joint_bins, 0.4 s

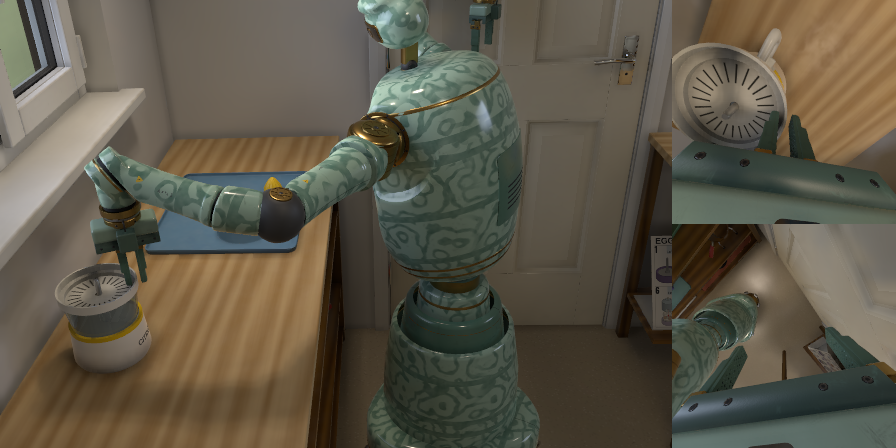R joints 133 17 48 121 6 124 -16, 114 -502 1104, 0 0 -100, 0 -100 0, 110. L joints 120 91 -92 79 134 -131 -8, 399 644 952, 0 0 -100, -68 -74 0, 16. Torso joints 209. Base. Camera -457 1405 1651, 43 -76 -49, -88 -47 -5

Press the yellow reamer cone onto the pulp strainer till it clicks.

128 128 128 128 128 128 128 255 138 120 145 128 161 77 171 37 128 128 128 128
